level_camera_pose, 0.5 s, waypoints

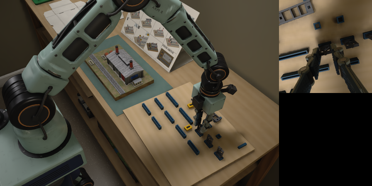R 208 807 593, 0 100 0, 48 1 -88, 25. Base. Camera 871, -2 73 68, 100 2 0
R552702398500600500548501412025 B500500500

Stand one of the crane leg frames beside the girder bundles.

R551684399500600500548500412000
